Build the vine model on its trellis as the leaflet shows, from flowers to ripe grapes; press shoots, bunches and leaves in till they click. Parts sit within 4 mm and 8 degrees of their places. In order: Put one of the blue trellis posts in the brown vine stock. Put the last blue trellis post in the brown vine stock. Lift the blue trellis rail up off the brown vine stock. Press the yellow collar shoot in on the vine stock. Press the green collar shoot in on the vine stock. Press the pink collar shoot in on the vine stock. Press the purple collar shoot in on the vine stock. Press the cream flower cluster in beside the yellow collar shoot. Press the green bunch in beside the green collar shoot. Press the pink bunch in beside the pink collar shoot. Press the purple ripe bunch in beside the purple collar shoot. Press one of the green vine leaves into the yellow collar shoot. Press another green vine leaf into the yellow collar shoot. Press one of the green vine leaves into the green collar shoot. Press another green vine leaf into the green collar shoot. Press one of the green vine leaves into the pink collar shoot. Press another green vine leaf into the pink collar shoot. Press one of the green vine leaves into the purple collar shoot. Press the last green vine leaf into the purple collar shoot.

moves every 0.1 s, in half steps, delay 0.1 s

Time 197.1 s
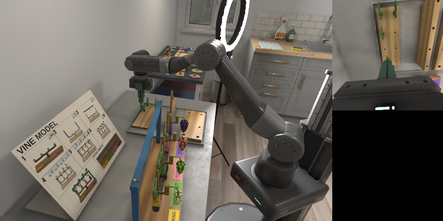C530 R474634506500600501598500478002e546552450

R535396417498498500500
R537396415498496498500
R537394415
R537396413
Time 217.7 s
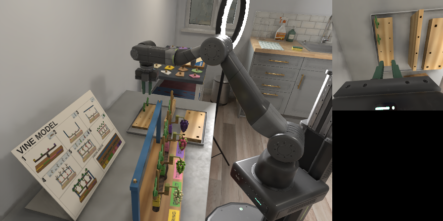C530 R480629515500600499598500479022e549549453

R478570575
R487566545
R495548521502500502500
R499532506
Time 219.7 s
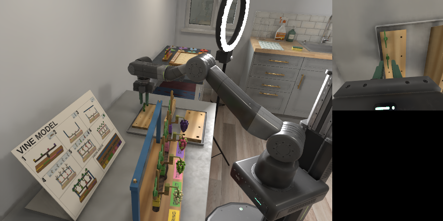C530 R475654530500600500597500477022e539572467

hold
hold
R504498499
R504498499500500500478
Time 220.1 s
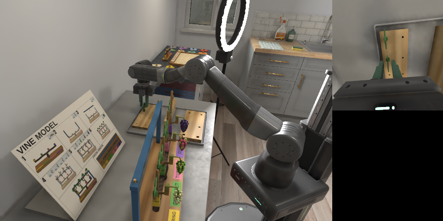C530 R475656529500600500597500477022e539573467

hold
hold
hold
hold
hold
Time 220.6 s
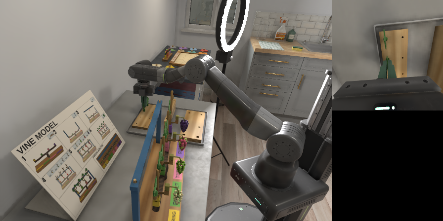C530 R475656529500600500597500477002e539573467

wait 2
R502486500
R502470498
R505444493
R514426484
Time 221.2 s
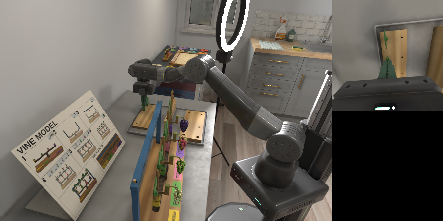C530 R475653529500600500597500477002e539572466

R531418454500498500500
R549422425
R562426407500496500500
R567432400
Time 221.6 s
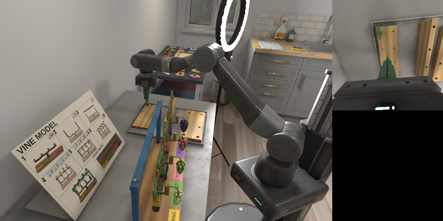C530 R482636518500600500598500479002e550550455

R568436398500496500500
R568438396
R568436396498496498500
R568436396498496498500
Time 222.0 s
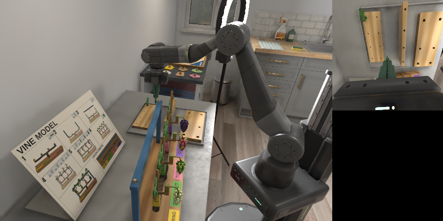C530 R496623496499600500598501481002e567531439

R568438396
R566438396500498500500
R562436395500496500500
R557436391498496498500
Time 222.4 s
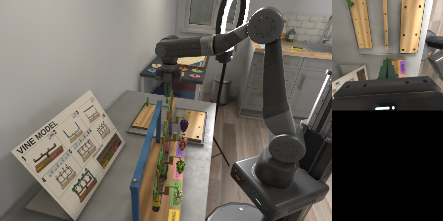C530 R508611477499600500599501483002e582521428

R548436387498496498500
R540438386
R528442388500496500500
R514450396
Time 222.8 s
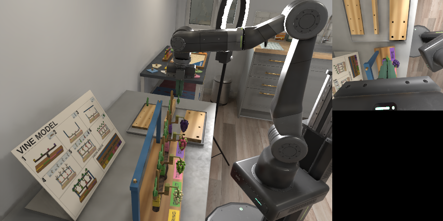C530 R519598454500600500599500486002e601515417

R496464415498498498500
R482482438
R464510463
R453532485
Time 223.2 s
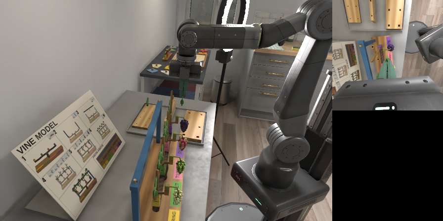C530 R518591435500600500599500487002e605514413

R459536497
R474524500
R490510502
hold
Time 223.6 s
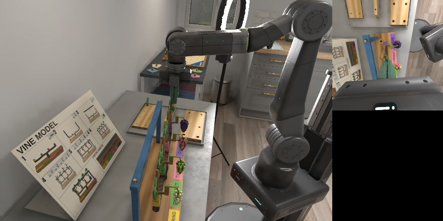C530 R511597434500600500599500487002e598516414

hold
hold
R494502499
R486504500
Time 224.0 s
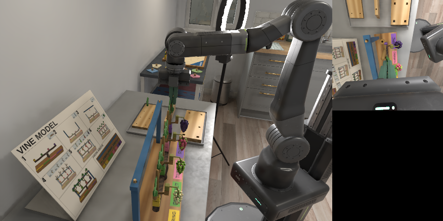C530 R510597434500600500599500487002e597516414

R488504502
R498504500
R502504500
R502504500
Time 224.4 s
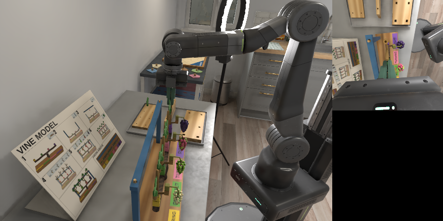C530 R509598435500600500599500487002e596516414

R502506500
R502508500
hold
hold
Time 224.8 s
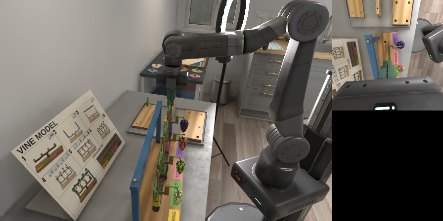C530 R509600435500600500599500487002e595516414

R502500498
hold
R502500500
R500508500
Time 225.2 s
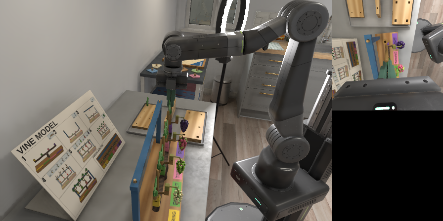C530 R509600435500600500599500487002e595516414

R500514500
R500512500
hold
hold
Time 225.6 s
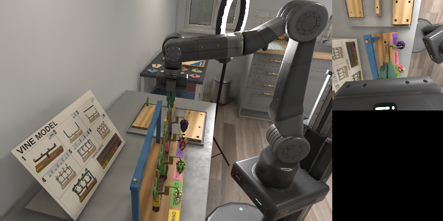C530 R509602435500600500599500487002e595516414

R500502500
R500498500
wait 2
R500500500
R500502500500498502520
hold
R500504500500500500500
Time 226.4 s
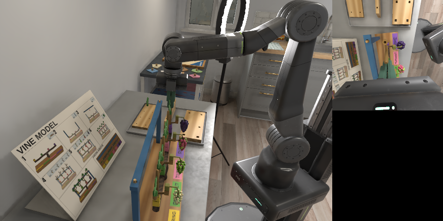C530 R509601435500600500599500488002e595516414

hold
hold
hold
hold
R502498498
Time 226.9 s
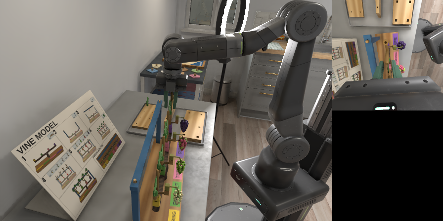C530 R509602435500600500599500488022e595516414

hold
hold
hold
R502482500
R502462500
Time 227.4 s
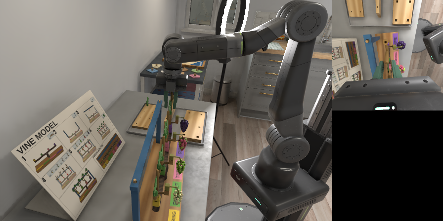C530 R509601435500600500599500488022e595516414

R501434504
R498416512502500500500
R492424536504502499500
R486446563504502499500
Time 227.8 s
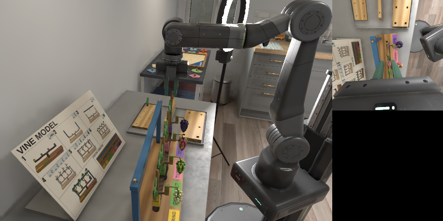C530 R508586438500600501599500487022e597516414

R475474595508502499500
R469500619510502498500
R468526627510504496500
R468544627512504498500
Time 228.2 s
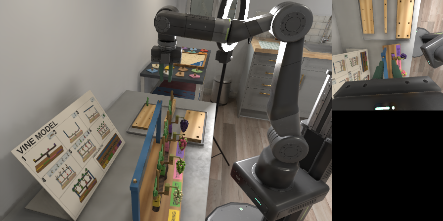C530 R502585461502600506599499485022e585519421

R469558621512504498500
R470566616510502498500
R472574614510502498500
R472576612512502500500
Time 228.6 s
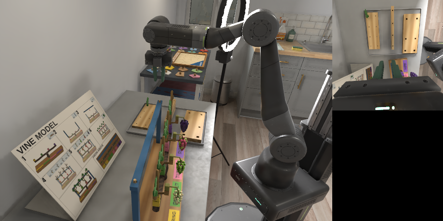C530 R496596484503599512599499484022e574524428

R471574610512502500500
R471574610510502500500
R471576610510504500500
R471576610510504500500
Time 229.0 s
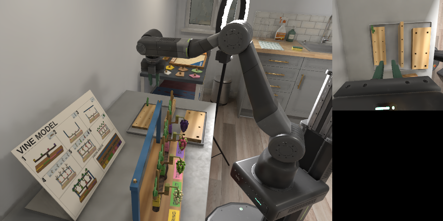C530 R489612508505598519598499482022e561535441

R471574610510502500500
R472574612510502500500
R471574610512502500500
R474574601512502500500
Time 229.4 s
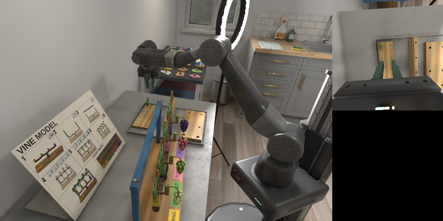C530 R482630535506596526598499479022e546556458

R480572578508502501500
R486568551
R494552525504500499500
R499534508
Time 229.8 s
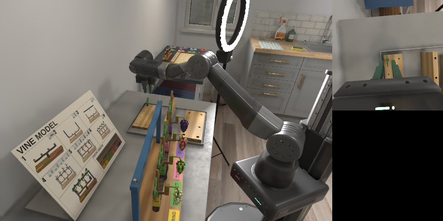C530 R479644547507595529598499478022e540570466

R500514498
R502502498500500502500
hold
R502498500
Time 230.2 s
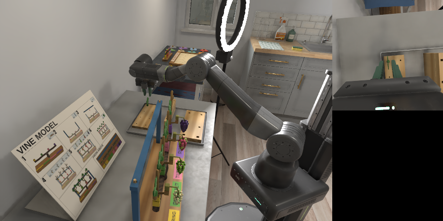C530 R479646547507595530598500478022e540571466

R502500500
R502508498
R502520498
R502534500
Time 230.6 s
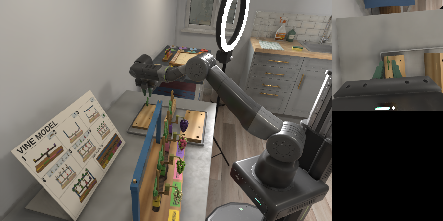C530 R479648547507595530598500478022e540572467

R504542499
R504534499
R502520498
R502508498
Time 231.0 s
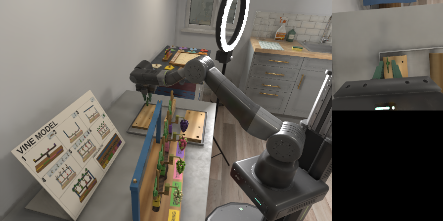C530 R479656547507595530598500478022e538574467

hold
hold
R502496500500500500478
hold
hold
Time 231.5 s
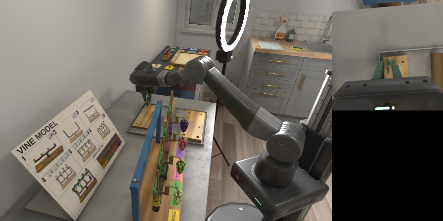C530 R479656547507595530598500478022e538574467

hold
hold
hold
hold
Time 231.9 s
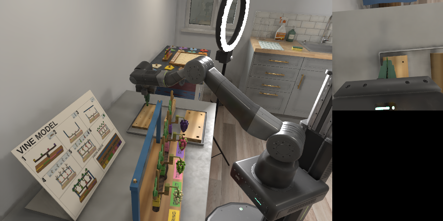C530 R479656547507595530598500478002e538574467

hold
R502486500
R504470497
R505444493
R509424482
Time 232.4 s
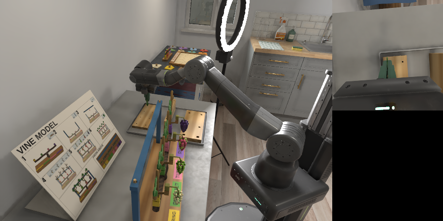C530 R479654547507595530598500478002e539573467

R523412452500498500500
R538412421
R547414401500498500500
R548422395500498500500
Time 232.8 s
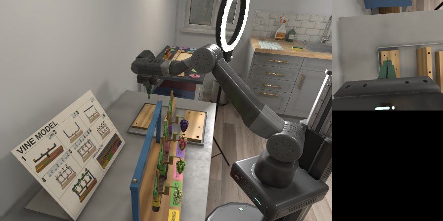C530 R483637538506595530598500479002e545557459

R549426393498498498500
R549426393498496498500
R549426393
R549426393500498500500
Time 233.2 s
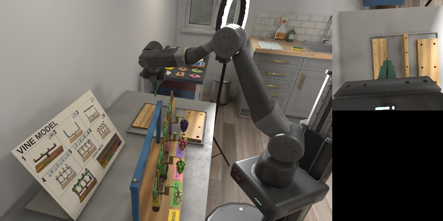C530 R494619513505595531598500482002e563533440

R547426393500498500500
R547426393498496500500
R549426393
R549426393498498498500
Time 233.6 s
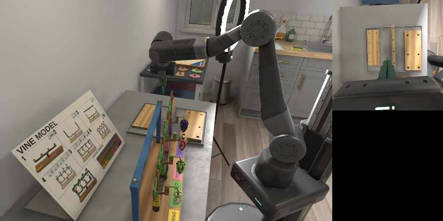C530 R504603490504595531599501484002e581521426

R547426391500498498500
R545428393500498498500
R546430397498498500500
R541436404498498500500
